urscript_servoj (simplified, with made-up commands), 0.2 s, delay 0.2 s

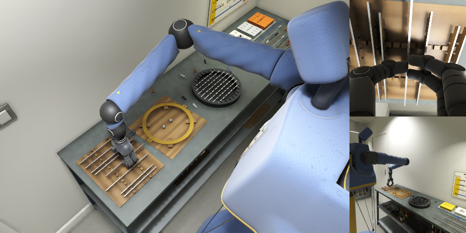R joints 88 0 -109 92 -71 -3 4, 649 208 61, 0 0 -100, -100 4 0, 0, tips 0 -11 159, 15 9 160, -15 9 160. Torso joints 791. Camera 45 555 1233, 40 -47 -79, -76 -65 0
servoj([1.5282, -0.0080, -1.8977, 1.5980, -1.2479, -0.0576, 0.0776])
rq_move(255)
set_thumb([0.000, -0.011, 0.159])
set_index([0.015, 0.009, 0.160])
set_middle([-0.015, 0.009, 0.160])
set_torso([0.791])

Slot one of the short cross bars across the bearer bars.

servoj([1.6046, 0.1011, -1.9332, 1.7417, -1.2203, -0.0301, 0.2382])
set_thumb([0.000, -0.004, 0.154])
set_index([0.015, 0.003, 0.157])
set_middle([-0.015, 0.004, 0.157])
set_torso([0.790])
